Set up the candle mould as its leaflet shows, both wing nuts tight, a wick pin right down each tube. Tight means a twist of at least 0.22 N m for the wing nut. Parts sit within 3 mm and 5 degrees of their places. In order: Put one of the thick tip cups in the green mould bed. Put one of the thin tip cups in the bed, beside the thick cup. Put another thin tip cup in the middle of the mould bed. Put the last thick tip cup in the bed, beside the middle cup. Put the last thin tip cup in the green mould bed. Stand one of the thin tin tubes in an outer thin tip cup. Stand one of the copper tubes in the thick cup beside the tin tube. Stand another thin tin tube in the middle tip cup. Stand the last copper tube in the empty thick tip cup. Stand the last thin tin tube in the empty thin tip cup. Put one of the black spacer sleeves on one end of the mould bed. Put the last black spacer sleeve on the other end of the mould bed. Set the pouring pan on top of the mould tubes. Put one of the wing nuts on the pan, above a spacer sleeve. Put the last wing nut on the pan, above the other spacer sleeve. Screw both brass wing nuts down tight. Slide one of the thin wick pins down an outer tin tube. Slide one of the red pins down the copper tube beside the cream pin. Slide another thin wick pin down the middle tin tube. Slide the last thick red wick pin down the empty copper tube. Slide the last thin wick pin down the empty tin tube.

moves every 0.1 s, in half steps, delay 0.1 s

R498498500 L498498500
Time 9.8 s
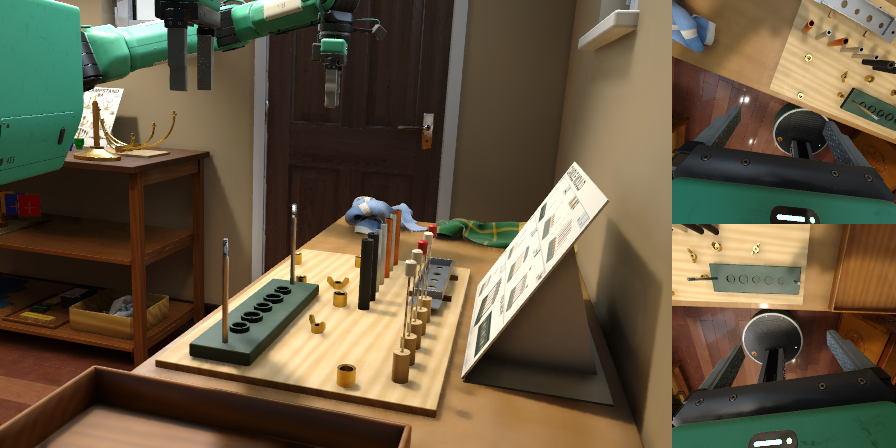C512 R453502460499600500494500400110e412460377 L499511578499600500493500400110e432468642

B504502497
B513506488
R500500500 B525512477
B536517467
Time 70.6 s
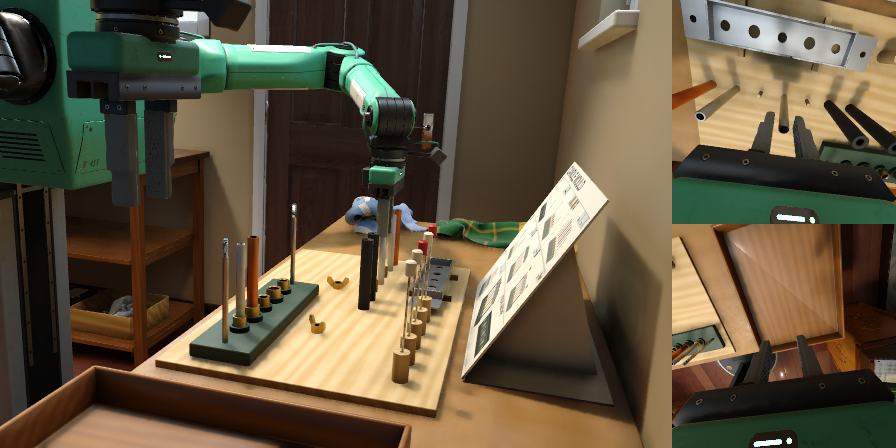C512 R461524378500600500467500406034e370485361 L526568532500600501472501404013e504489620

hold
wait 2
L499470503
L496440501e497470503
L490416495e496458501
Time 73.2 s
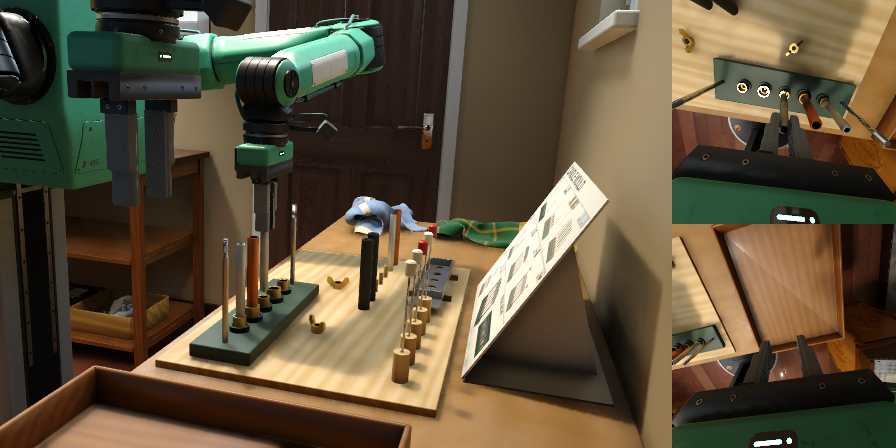C512 R461524378500600500467500406034e370485361 L475555479500600501472501404012e510480563

L499512503
L499514503
L499516503
L499514503
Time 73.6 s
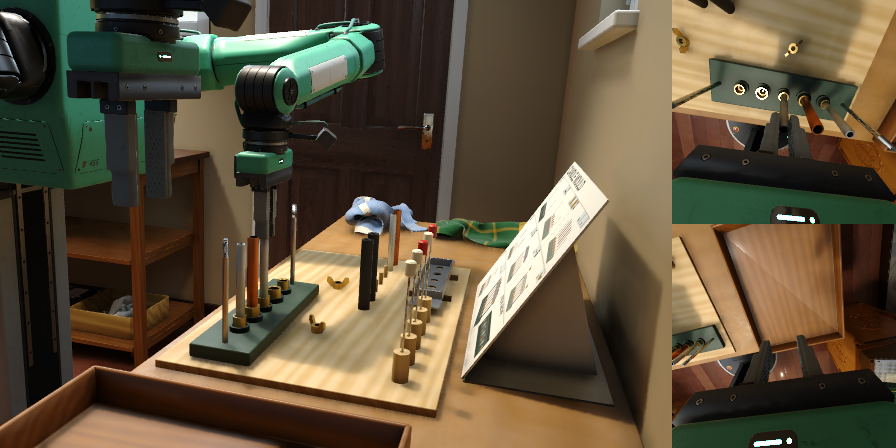C512 R461524378500600500467500406034e370485361 L475558479500600500472500404012e510482563

L499508503
L499504503
hold
hold
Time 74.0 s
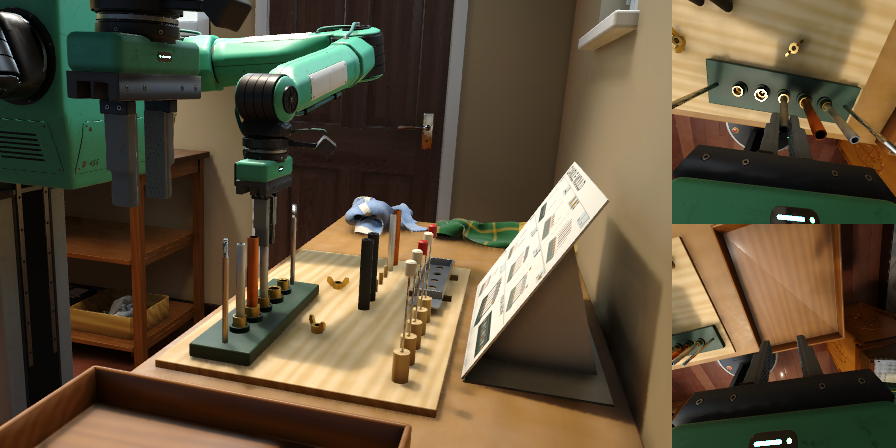C512 R461524378500600500467500406034e370485361 L475560479500600500472500404012e510483563

L501500502500500500511
hold
L499500503
hold
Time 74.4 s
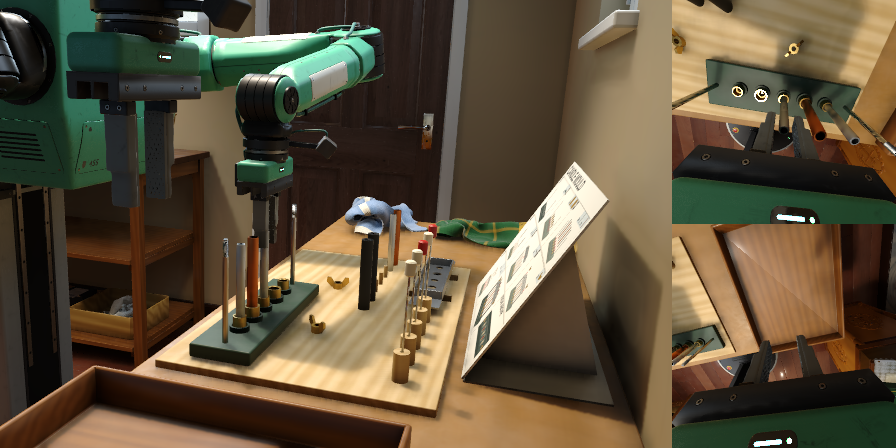C512 R461524378500600500467500406034e370485361 L475560479500600500472500404023e510483563

L497482503
L499452503
L504428511
L513418525
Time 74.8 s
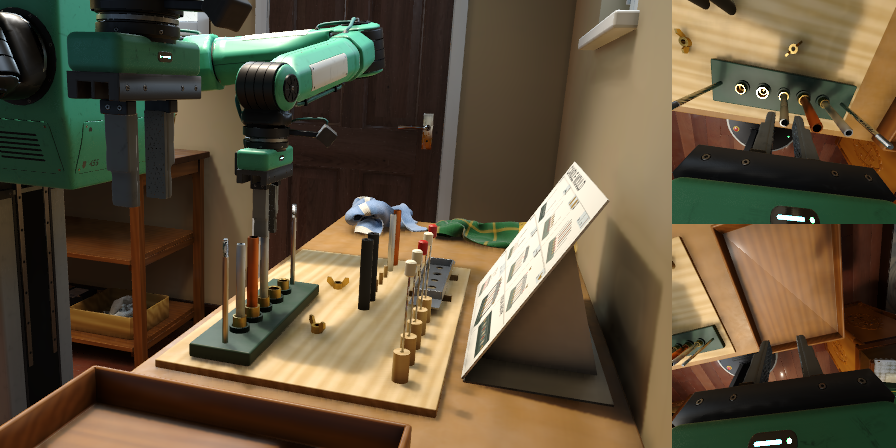C512 R461524378500600500467500406034e370485361 L476552479500600500472500404023e510479565

L531436551500500500508e501462563
L553470583
L569496603
L573508610
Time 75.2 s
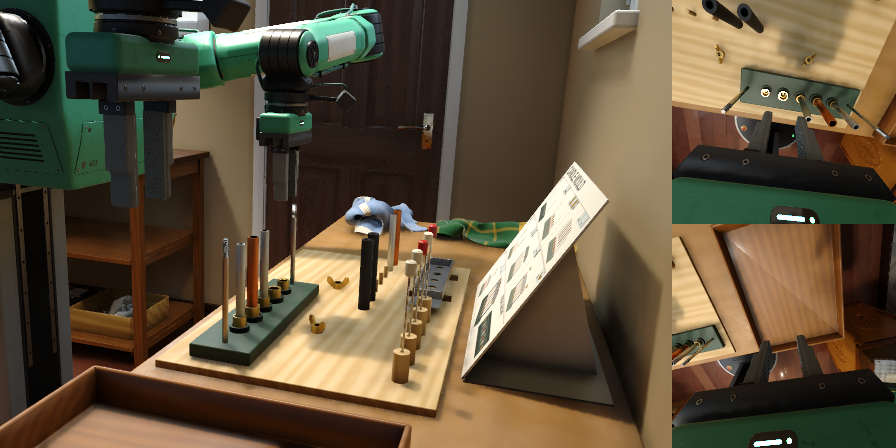C512 R461524378500600500467500406034e370485361 L486544494500600500472500404031e510475584

L571510610
L570512607e482512617
L570514607e475512609
L571516609e469516604
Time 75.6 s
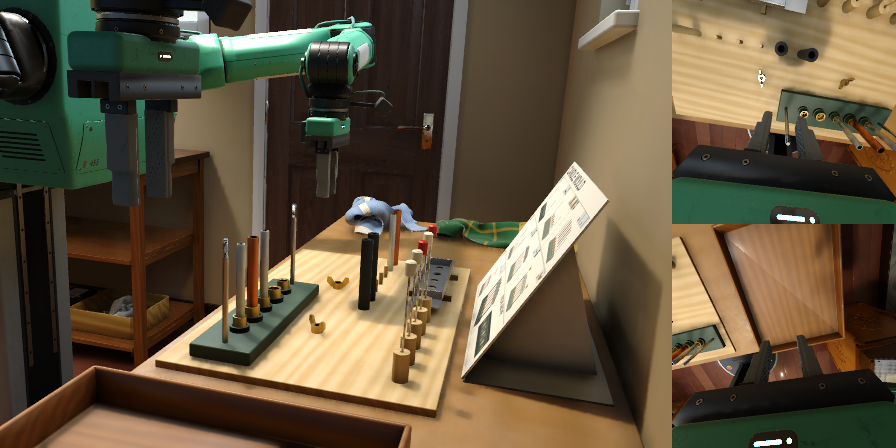C512 R461524378500600500467500406034e370485361 L502546517500600499472499404031e507478610

L571518609e465518598
L572518606e462518590
L569520605e462520577
L570522607e459520576
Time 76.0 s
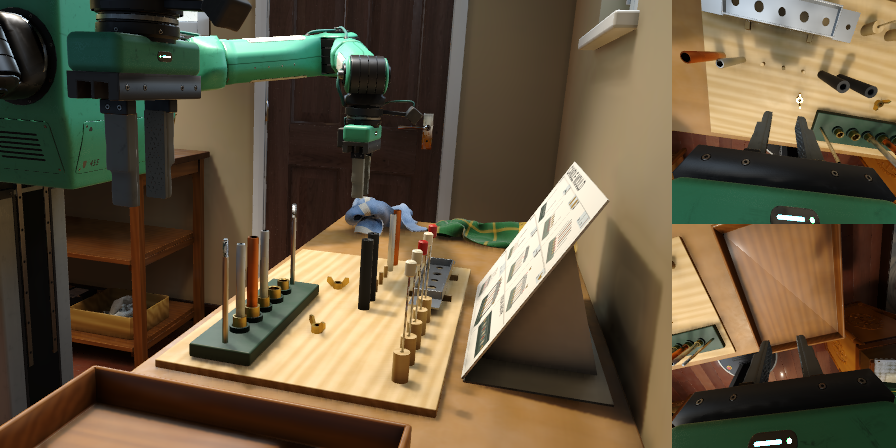C512 R461524378500600500467500406034e370485361 L517551539500600500472499404031e498482630

L571522609e460518565
L569522605
L560524591
L546522569
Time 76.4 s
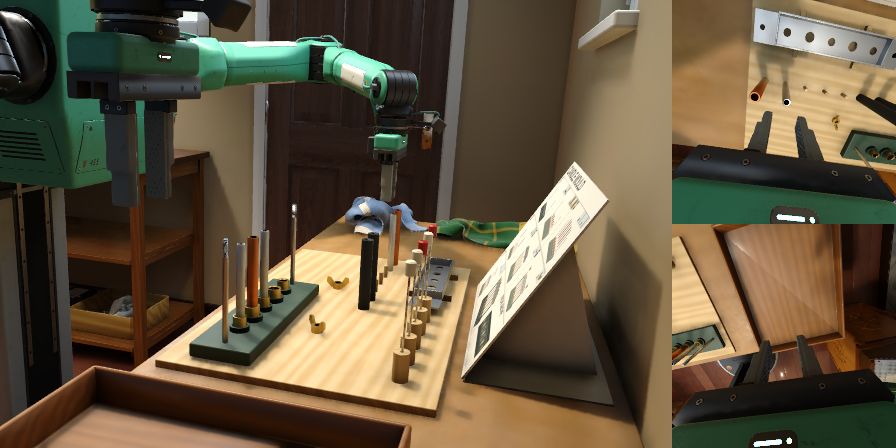C512 R461524378500600500467500406034e370485361 L532556561500600499472499404031e490486643

L528516543
L511506517
hold
hold
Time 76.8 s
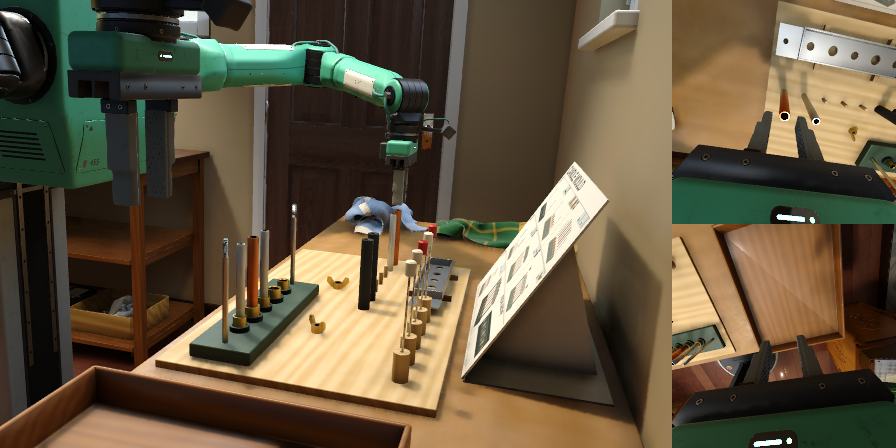C512 R461524378500600500467500406034e370485361 L536559567500600500472500404031e488487646

hold
hold
L498518501501500502500
L496538501
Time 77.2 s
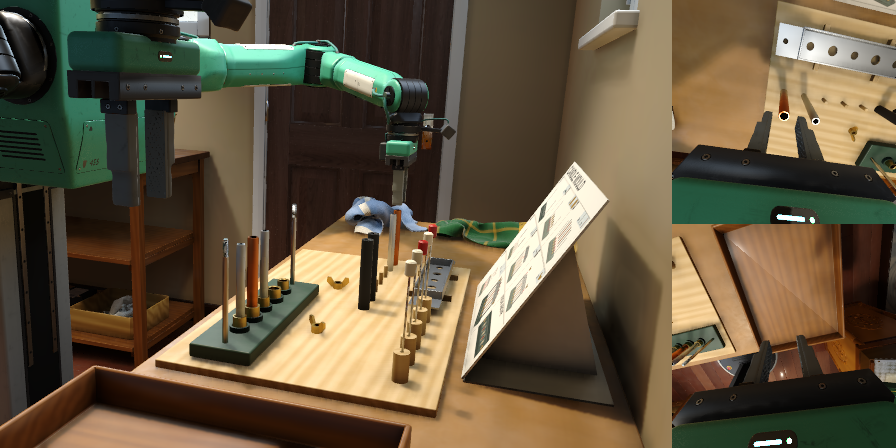C512 R461524378500600500467500406034e370485361 L536560566499600500472500404031e488488645

L496540501
L498530501
L498518501
L499510503
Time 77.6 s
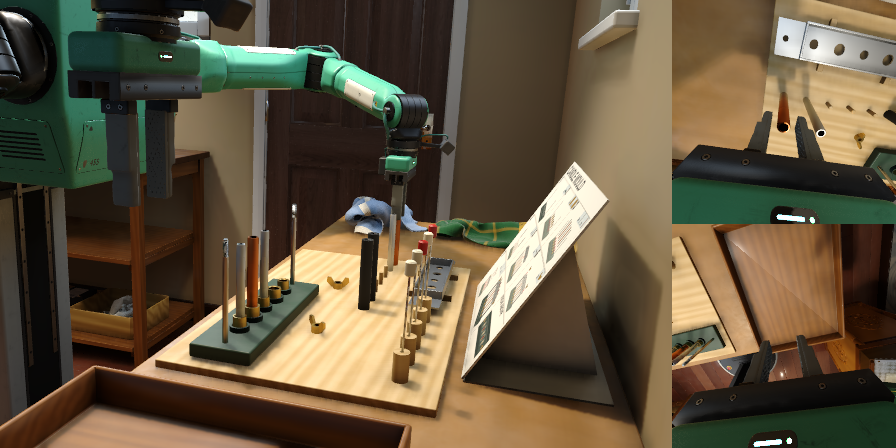C512 R461524378500600500467500406034e370485361 L536567566499600500472500404031e489490644

hold
hold
L498498501500500500469
hold
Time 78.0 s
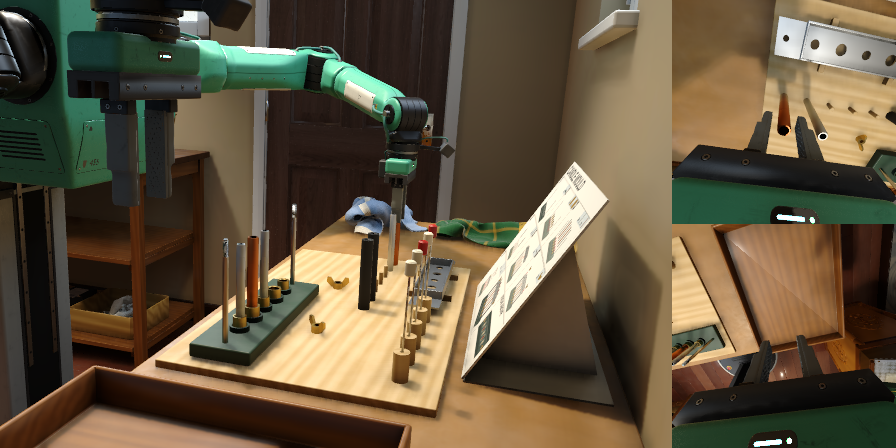C512 R461524378500600500467500406034e370485361 L536568566499600500472500404028e489491644

hold
hold
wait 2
L496470501e501484497
L496436501
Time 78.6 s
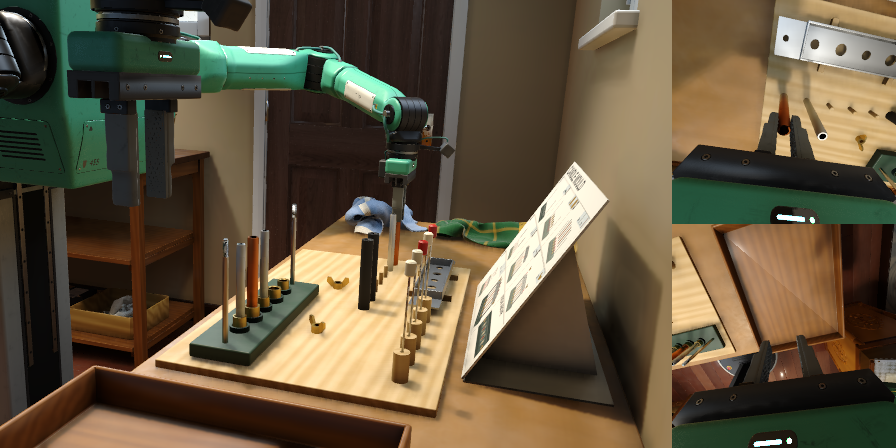C512 R461524378500600500467500406034e370485361 L536567566499600500472500404016e489489645

L498404501
L496388499
L489382487
L477394470e505456485
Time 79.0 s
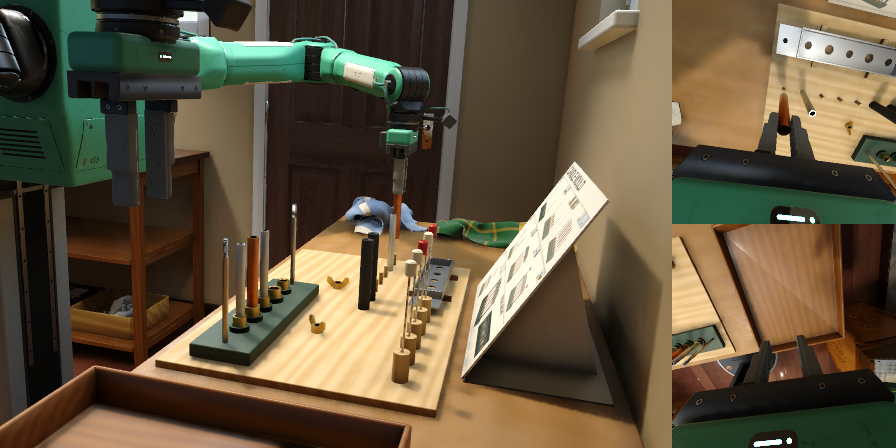C512 R461524378500600500467500406034e370484361 L535547566499600500472500404016e488482646

L457418445
L441444423
L431472408
L428492405e539480437
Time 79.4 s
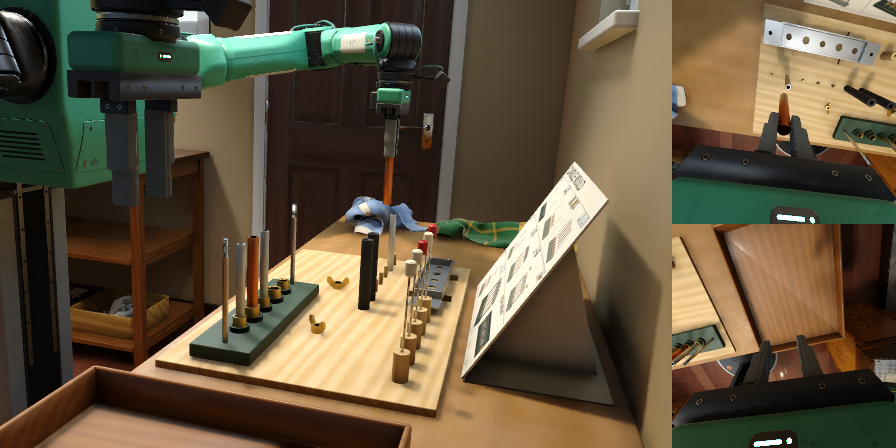C512 R461524378500600500467500406034e370485361 L526531553499600501472500404016e492475638

L427506403e541482430
L427514403e541484424
L428522407
L427528407
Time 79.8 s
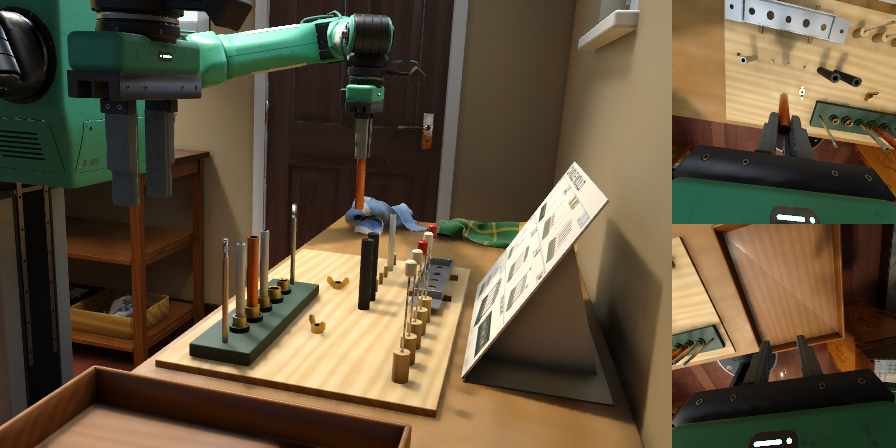C512 R461524378500600500467500406034e370485361 L510533532499600501472501404016e501472622

L428532407
L428536407
L432540410e529508390
L432542410e523510386
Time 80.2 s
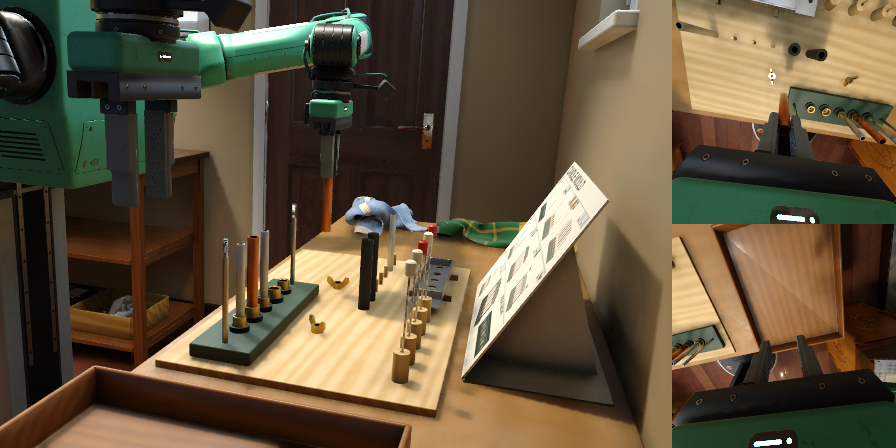C512 R461524378500600500467500406034e370485361 L495541512499600501472501404016e508473600

L432544412e517514388
L438546420
L451542439
L466532459
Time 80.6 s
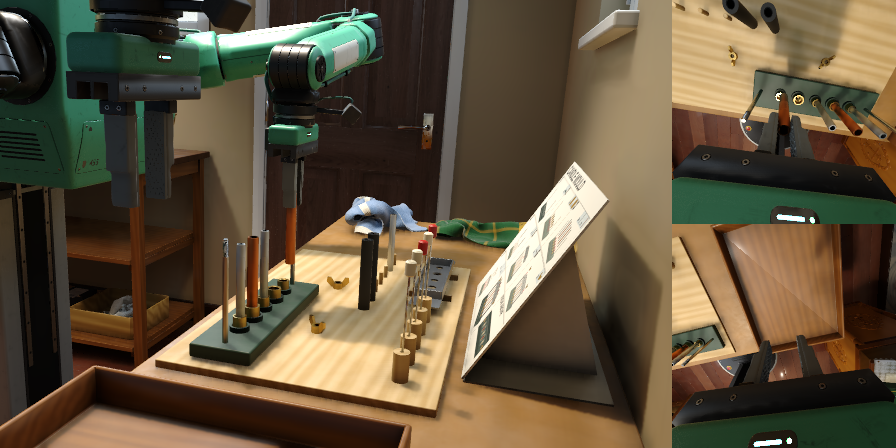C512 R461524378500600500467500406034e370485361 L481551493499600501472501404016e511477578

L483516481
hold
hold
hold
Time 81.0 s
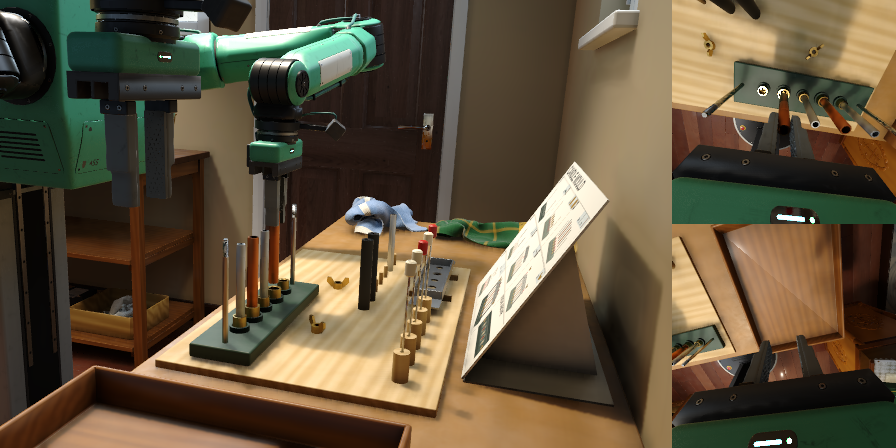C512 R461524378500600500467500406034e370485361 L478554489499600500472500404016e511478574

L499504503
L499510503
L499512503
L499512503
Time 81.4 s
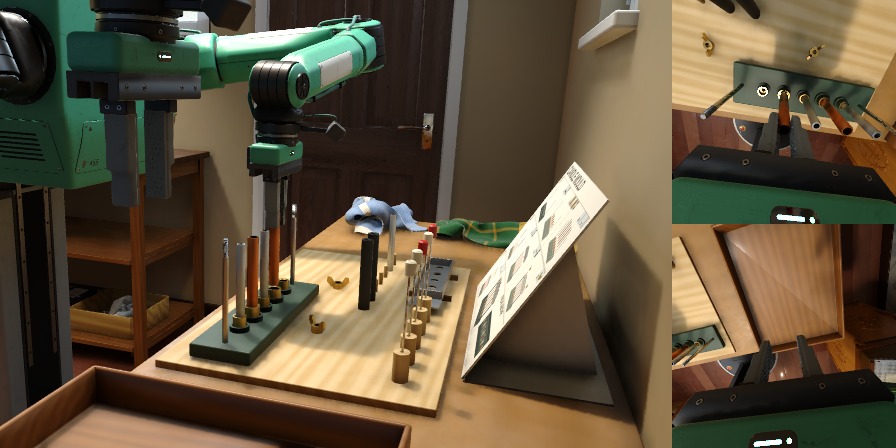C512 R461524378500600500467500406034e370485361 L478556489499600500472500404016e511480574

L499514503
L499516503
L499512503
L499508503
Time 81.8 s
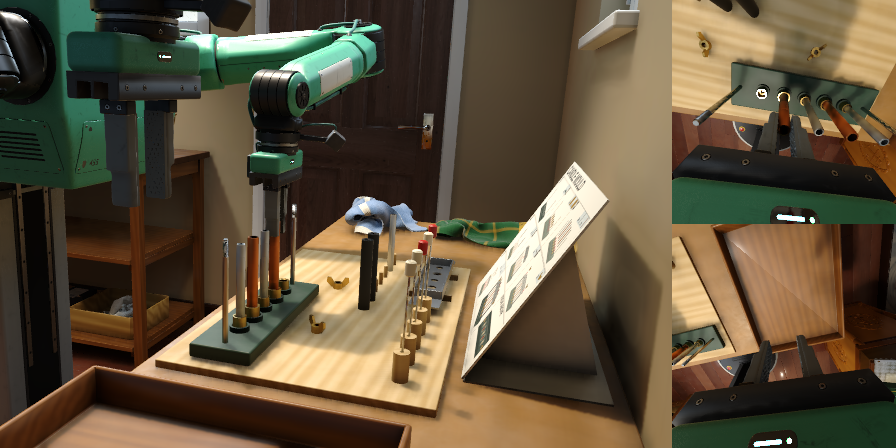C512 R461524378500600500467500406034e370485361 L478559489499600500472500404016e511482574

L499504503
hold
hold
L499500503500500500511
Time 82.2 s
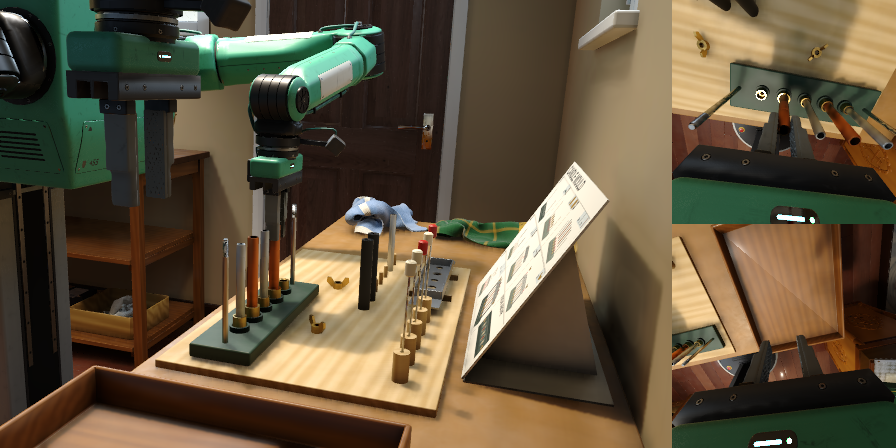C512 R461524378500600500467500406034e370485361 L478560489499600500472500404016e511482574

hold
hold
hold
L497484503
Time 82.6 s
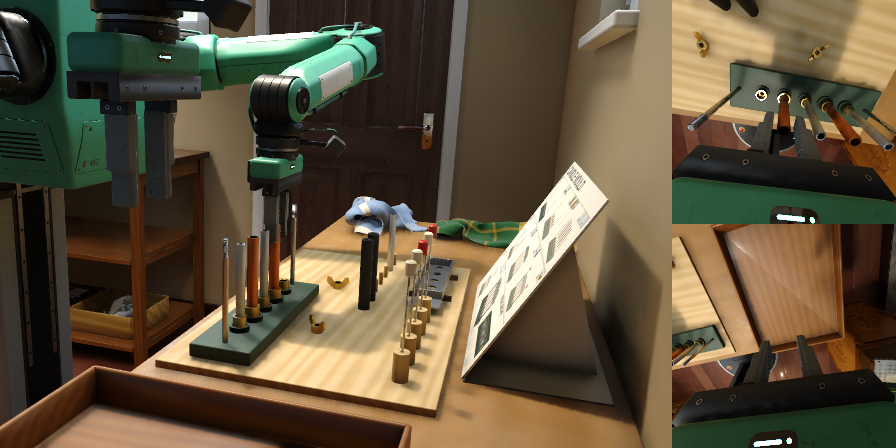C512 R461524378500600500467500406034e370485361 L478560489499600500472500404027e511482574

L497456503
L503430508
L510418516
L528434537
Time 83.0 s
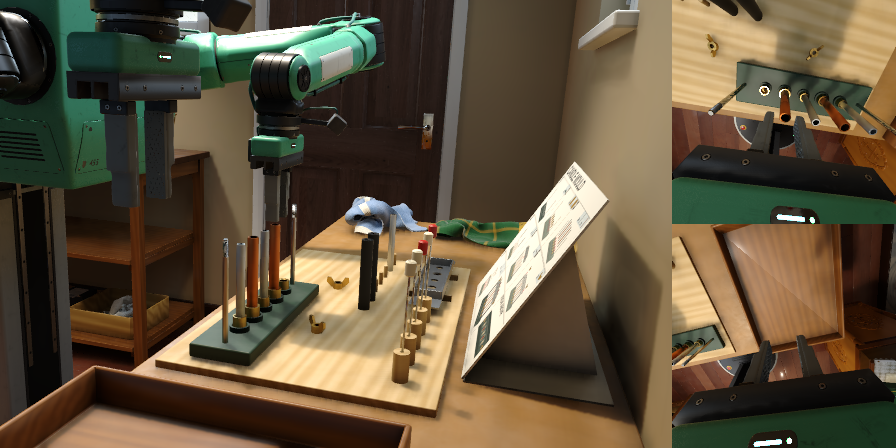C512 R461524378500600500467500406034e370485361 L479548491499600500472500404027e511476577

L554466568e495482582
L571496591
L578508600
L575514596
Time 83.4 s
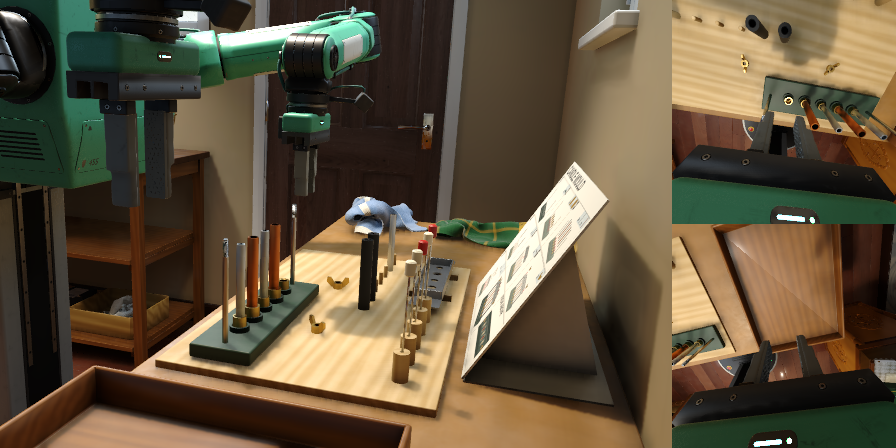C512 R461524378500600500467500406034e370485361 L493545507499600500472500404027e509475598

L574516595
L574518595e474514592
L574520595501500497500e471512585
L574520595e470520577
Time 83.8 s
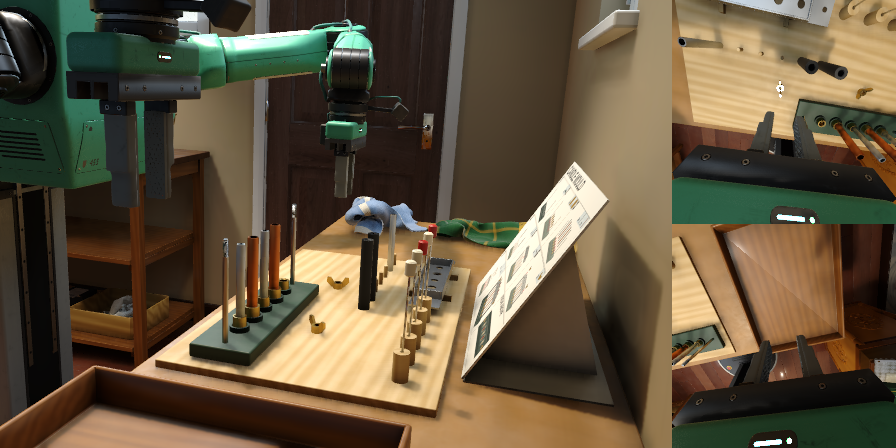C512 R461524378500600500467500406034e370485361 L510549527499600500472500404027e503478619

L574522595e467520575
L572526593e469518562
L571526591
L562526580
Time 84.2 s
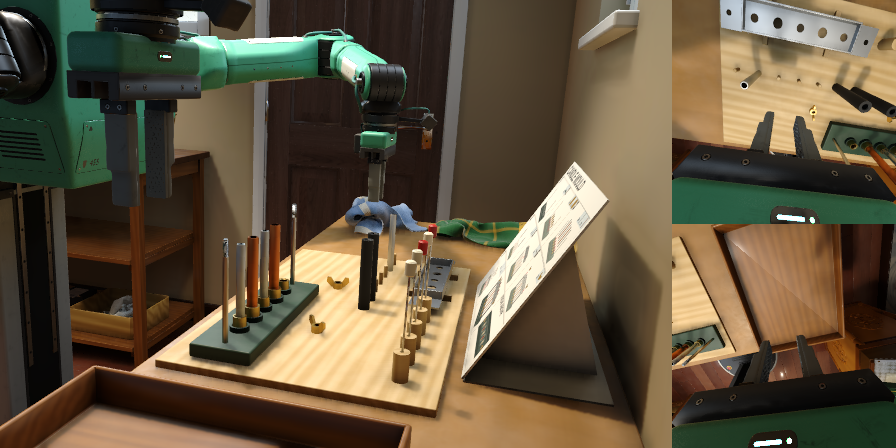C512 R461524378500600500467500406034e370485361 L526554547499600500472500404027e496483634

L547524560
L528518537
L510506516
hold
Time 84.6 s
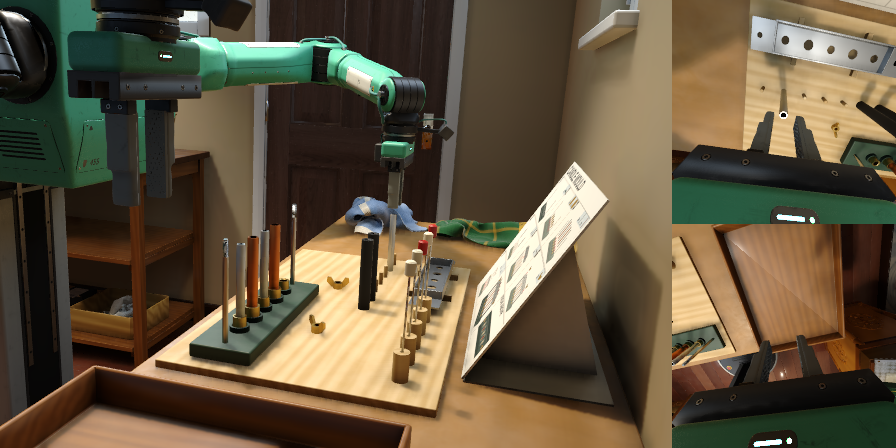C512 R461524378500600500467500406034e370485361 L533558555499600500472500404027e494485638

hold
hold
hold
L498520501
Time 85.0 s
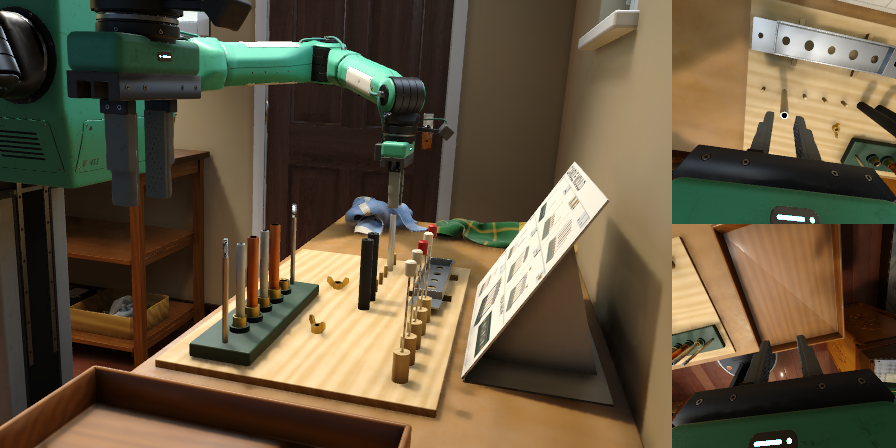C512 R461524378500600500467500406034e370485361 L533558555500600501472500404027e494485638

L498540501
L498542501
L498532501
L496520501
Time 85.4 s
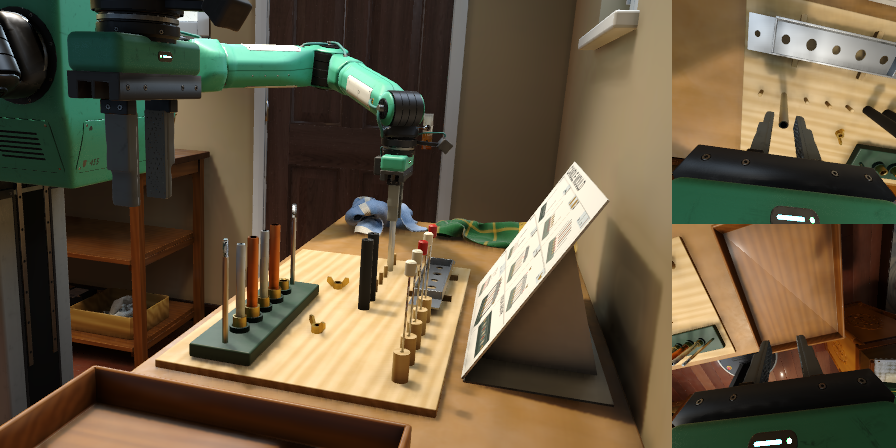C512 R461524378500600500467500406034e370485361 L532566555500600501472500404027e495489637

L499510503
hold
hold
L498498501500500500473
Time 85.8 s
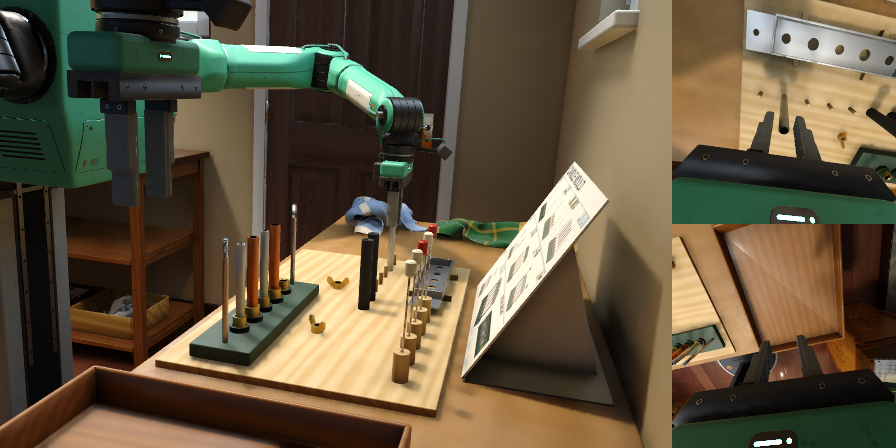C512 R461524378500600500467500406034e370485361 L532568555500600501472500404027e495489637

hold
hold
hold
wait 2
L499466503e498480501
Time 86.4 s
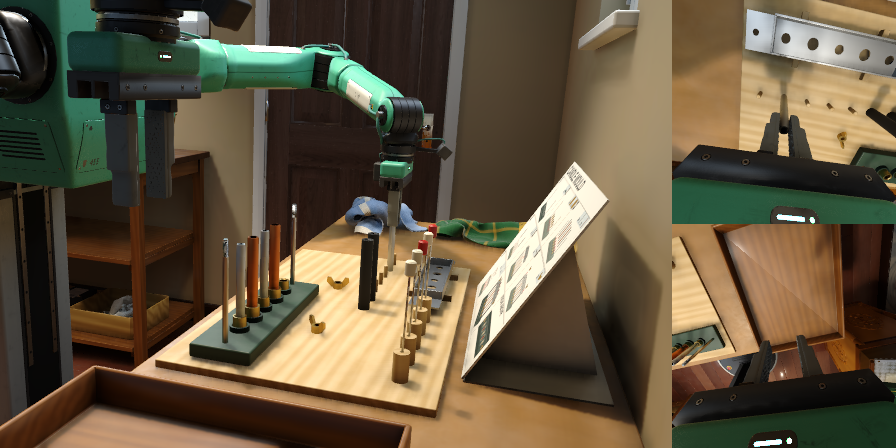C512 R461524378500600500467500406034e370485361 L532568555500600501472501404012e495489637

L498434501
L492412490
L486410473
L471432436
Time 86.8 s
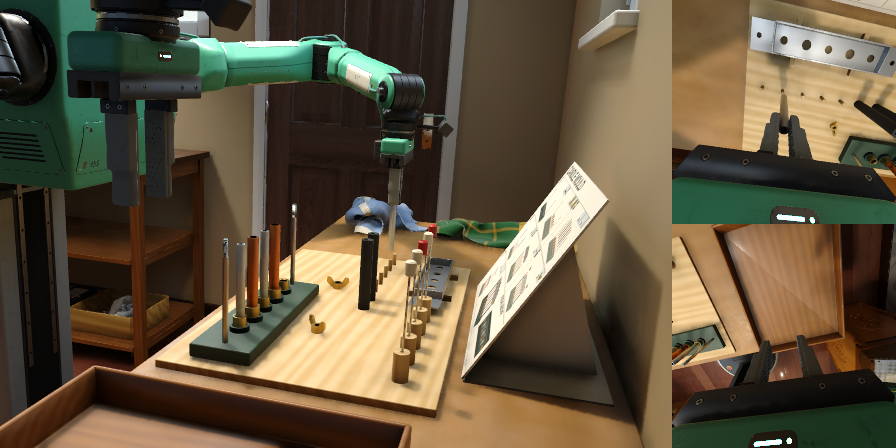C512 R461524378500600500467500406034e370485361 L531552552500600501472501404012e494482637

L457462403e540472428
L443486389
L432494388
L424504400
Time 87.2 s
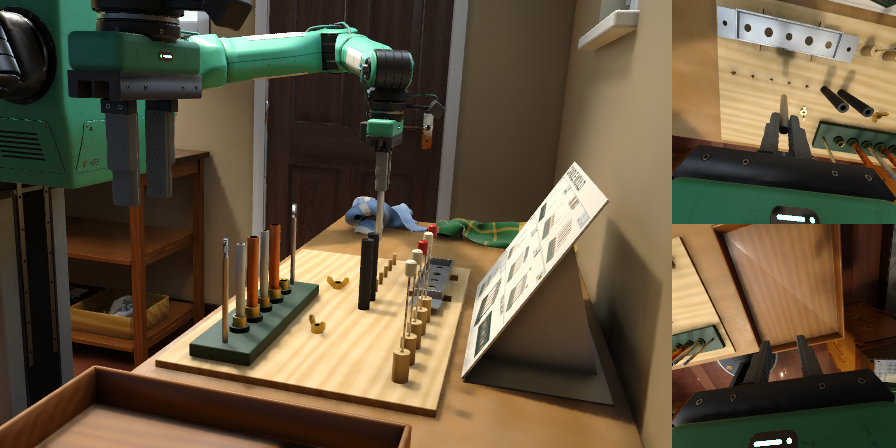C512 R461524378500600500467500406034e370485361 L520547530500600501472501404012e503478621

L416506407e531494415
L410510415e527496414
L403512420e523496415
L399516430
